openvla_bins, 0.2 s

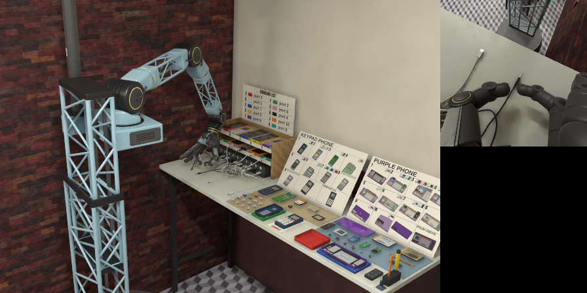R -94 99 2698, -28 94 -20, -89 -17 43, 12, tips 0 -19 158, 30 122 159, 0 17 160, -30 122 160. Camera 1063, 1 -94 -34

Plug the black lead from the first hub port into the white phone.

107 113 151 130 99 134 20 128 128 128 128 128 128 128 128 128 128 127 129
